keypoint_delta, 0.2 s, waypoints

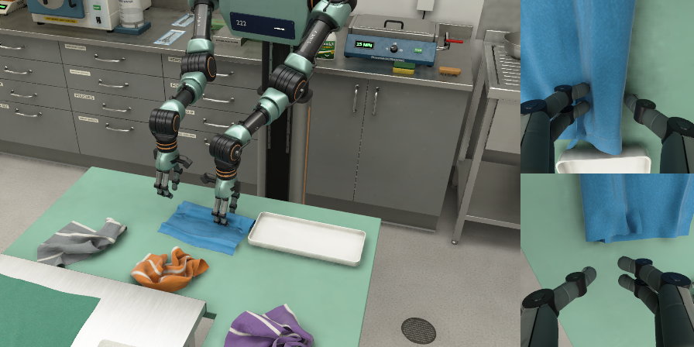R -265 969 1386, -1 100 0, -42 0 -91, 24, tips 0 -21 145, 12 20 146, -12 20 146. L -88 1013 1312, 0 100 0, 43 0 90, 40, tips 0 29 145, 12 -28 147, -12 -28 146. Base. Camera 1884, 1 55 84, 100 -1 0

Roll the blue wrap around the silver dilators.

R500500500502500504498500496t500500500i500501500m500500500 L500503500500499501500499501t500500500i500500500m500500500 B500500500
